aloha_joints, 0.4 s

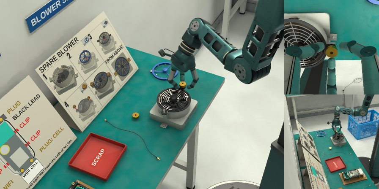R joints 5 4 92 40 -93 94, 406 40 92, 0 0 -100, -11 -99 0, 37, tips 0 -26 152, 24 14 152, -23 13 153. Torso joints 837. Camera -400 712 1076, 61 -36 -70, -57 -82 -7
[0.095, 0.063, 1.601, 0.702, -1.631, 1.648, 0.25, 0.000, -0.026, 0.152, 0.024, 0.014, 0.152, -0.023, 0.013, 0.153, 0.837]

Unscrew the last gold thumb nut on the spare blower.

[0.018, -0.077, 1.761, 0.479, -1.170, 2.347, 0.25, 0.000, -0.026, 0.152, 0.024, 0.014, 0.152, -0.023, 0.013, 0.152, 0.837]
